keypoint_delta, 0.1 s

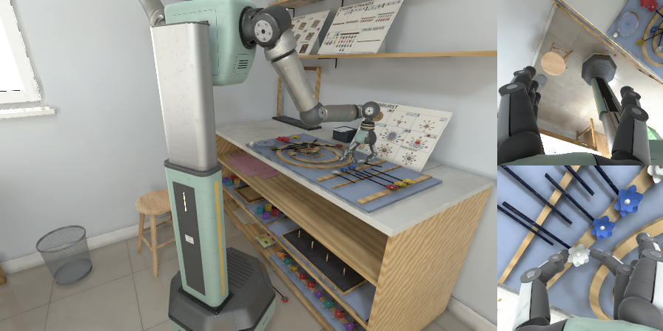R 521 453 1135, -5 100 -6, -96 -3 27, 30, tips 0 -25 145, 23 87 140, 0 23 146, -23 90 139. L -218 -7 1556, 0 100 0, 84 0 -54, 126, tips 0 76 145, 23 -74 147, 0 -74 147, -23 -74 147. Base. Camera 1308, -1 38 92, 100 2 0

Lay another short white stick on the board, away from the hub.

R500500500485500504514501496t500504499i500500500m500494499r500503498 L500500500 B500500500
